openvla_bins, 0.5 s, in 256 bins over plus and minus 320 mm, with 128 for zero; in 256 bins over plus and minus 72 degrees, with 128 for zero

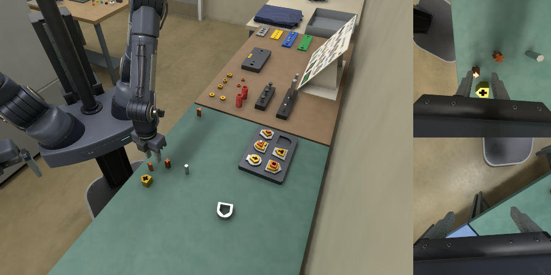R -507 118 674, 1 69 73, 83 -40 38, 110. L -194 72 941, 1 69 72, 87 35 -35, 35. Base. Camera 807, -1 -69 -72

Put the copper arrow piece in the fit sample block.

128 128 128 128 128 128 255 122 130 130 128 128 128 80 128 128 128
